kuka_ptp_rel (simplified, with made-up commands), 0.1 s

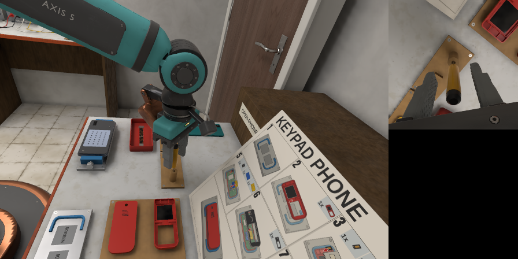R joints -9 0 112 -1 66 -139, 634 87 88, 4 -1 -100, -52 -85 -1, 45. Camera 628 -303 450, 8 82 -57, 99 1 15

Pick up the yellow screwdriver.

PTP_REL {A1 0.01, A2 -0.01, A3 0.17, A4 0.00, A5 -0.17, A6 -0.01}
